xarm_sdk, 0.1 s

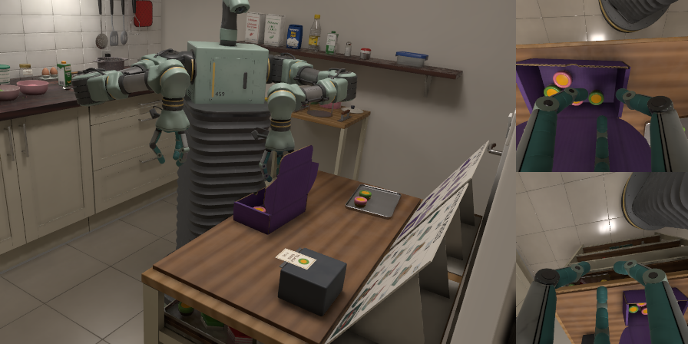R 458 -272 991, 0 0 -100, 0 100 0, 42, tips 0 -29 147, 25 14 147, -25 15 147. L 521 44 945, 2 7 -100, -92 39 1, 48, tips 0 32 147, 28 -16 147, -28 -16 146. Base. Camera 1695 -468 1454, -87 33 -37, 32 94 8
right.set_servo_cartesian([458.4, -271.6, 991.2, 179.9, 0.1, -179.9])
right.set_gripper_position(248)
right.move_thumb(0.0, -28.5, 146.9)
right.move_index(25.0, 13.9, 146.7)
right.move_middle(-25.1, 14.7, 146.6)
left.set_servo_cartesian([520.9, 44.4, 945.0, 179.4, 3.8, -113.0])
left.set_gripper_position(287)
left.move_thumb(0.0, 32.0, 146.6)
left.move_index(27.7, -15.8, 146.9)
left.move_middle(-27.8, -15.8, 146.2)
base.move(0.0, 0.0, 0.0)

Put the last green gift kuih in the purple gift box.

right.set_servo_cartesian([458.5, -271.8, 991.2, 180.0, 0.1, -180.0])
right.move_thumb(0.0, -28.3, 147.1)
right.move_index(24.7, 13.9, 146.7)
right.move_middle(-24.7, 14.3, 146.6)
left.set_servo_cartesian([478.0, 106.9, 942.8, 175.7, 5.3, -108.2])
left.set_gripper_position(284)
left.move_thumb(0.0, 31.9, 146.1)
left.move_index(27.6, -15.9, 146.9)
left.move_middle(-27.9, -16.0, 146.1)
base.move(0.0, -0.3, 0.0)
